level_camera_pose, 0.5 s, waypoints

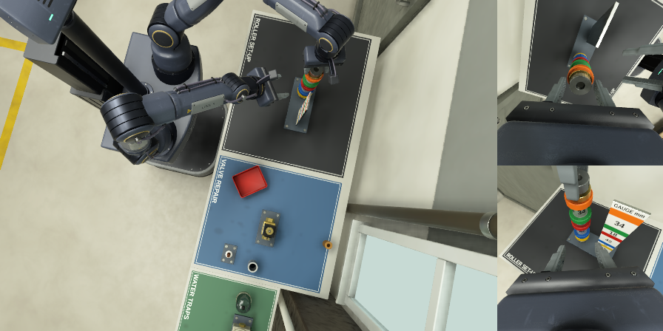R 106 1043 360, 66 70 27, 38 0 -93, 56. L 214 992 397, 0 100 0, -100 0 -7, 54. Base. Camera 1252, 0 100 9, 100 0 0
R526761340566570527538500407056 L553748349500600500400500493054 B500500500

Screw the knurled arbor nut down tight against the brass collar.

R527761340 L553748349500600500462500408054
